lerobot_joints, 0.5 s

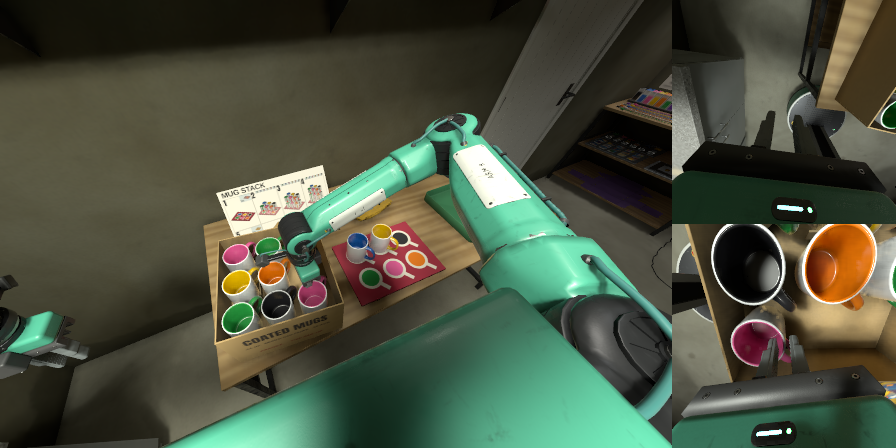R joints 90 27 -113 117 -102 69 -3, 444 -65 217, 1 0 -100, 99 10 1, 17. L joints -48 99 36 129 87 -77 45, 408 406 310, 0 0 -100, 1 -100 0, 26. Torso joints 808. Base. Head -22 48. Camera 128 -27 797, 62 -25 -74, -37 -93 0
{"right_j1.pos": 90.2, "right_j2.pos": 26.7, "right_j3.pos": -113.4, "right_j4.pos": 117.4, "right_j5.pos": -101.7, "right_j6.pos": 69.0, "right_j7.pos": -2.8, "right_grip.pos": 16, "left_j1.pos": -47.9, "left_j2.pos": 98.6, "left_j3.pos": 36.4, "left_j4.pos": 128.6, "left_j5.pos": 87.2, "left_j6.pos": -77.1, "left_j7.pos": 45.3, "left_grip.pos": 23, "t1.pos": 808.1, "forward.pos": 0.0, "left.pos": 0.0, "turn_left.pos": 0.0, "pan.pos": -22.0, "tilt.pos": 48.0}

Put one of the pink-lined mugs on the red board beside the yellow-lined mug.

{"right_j1.pos": 87.2, "right_j2.pos": 25.9, "right_j3.pos": -115.0, "right_j4.pos": 115.5, "right_j5.pos": -105.1, "right_j6.pos": 67.4, "right_j7.pos": -2.6, "right_grip.pos": 16, "left_j1.pos": -47.9, "left_j2.pos": 98.6, "left_j3.pos": 36.4, "left_j4.pos": 128.6, "left_j5.pos": 87.2, "left_j6.pos": -77.1, "left_j7.pos": 45.3, "left_grip.pos": 23, "t1.pos": 808.1, "forward.pos": 0.0, "left.pos": 0.1, "turn_left.pos": 0.0, "pan.pos": -22.0, "tilt.pos": 48.0}
